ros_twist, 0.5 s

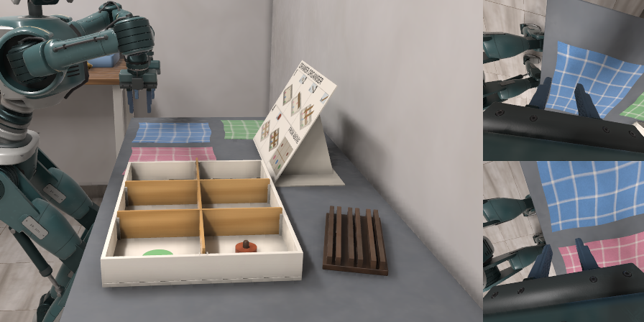R 320 -19 915, 1 14 -99, 100 -5 1, 43. L 328 192 912, -1 -13 -99, 100 -4 0, 43. Base. Camera 396 -1740 1321, 13 94 -32, 99 -14 2

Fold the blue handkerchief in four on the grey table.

right_twist: {linear: {x: 0.001, y: 0.001, z: 0.000}, angular: {x: 0.00, y: 0.00, z: 0.00}}
right_gripper: {position: 0.043}
left_twist: {linear: {x: 0.000, y: 0.000, z: 0.000}, angular: {x: 0.00, y: 0.00, z: 0.00}}
left_gripper: {position: 0.043}
cmd_vel: {linear: {x: -0.004, y: 0.084}, angular: {z: -0.077}}
